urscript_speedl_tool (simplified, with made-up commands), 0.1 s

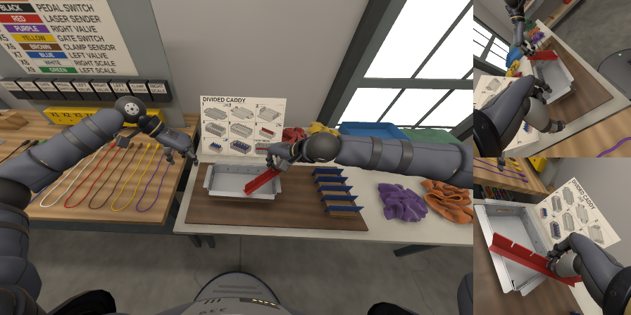R 133 451 366, -3 100 6, -53 -6 85, 0, tips 14 41 124, 23 52 126, 6 54 125, -10 43 56, -22 42 51. L -187 426 366, -1 100 0, -100 -1 7, 47, tips 15 -4 124, 15 -89 125, 7 -44 75, -10 -40 66, -21 -39 60. Base. Camera 1392, 0 74 68, 100 0 0

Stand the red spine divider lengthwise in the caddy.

right: speedl(in_tool([0.110, 0.056, -0.001, 0.00, -0.05, 0.66]), a=5)
right: rq_move(255)
right: set_thumb([0.000, 0.000, 0.000])
right: set_index([0.000, 0.000, 0.000])
right: set_middle([0.000, 0.000, 0.000])
right: set_ring([0.000, 0.000, 0.000])
right: set_little([0.000, 0.000, 0.000])
left: speedl(in_tool([0.000, 0.000, 0.000, 0.00, 0.00, 0.00]), a=5)
left: rq_move(129)
left: set_thumb([0.000, 0.000, 0.000])
left: set_index([0.000, 0.000, 0.000])
left: set_middle([0.000, 0.000, 0.000])
left: set_ring([0.000, 0.000, 0.000])
left: set_little([0.000, 0.000, 0.000])
set_base([0.000, 0.000, 0.00])
